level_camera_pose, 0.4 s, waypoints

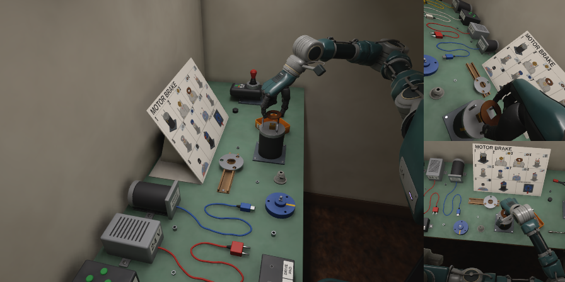R 184 510 837, 0 100 -1, -96 0 -28, 30, tips 15 16 124, 15 77 125, 7 45 63, -10 42 56, -22 42 51. Base. Camera 682, -2 59 80, 100 4 0
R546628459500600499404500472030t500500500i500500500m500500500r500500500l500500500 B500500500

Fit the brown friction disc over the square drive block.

R546631459499600498405498469015t501512498i501488498r500499500
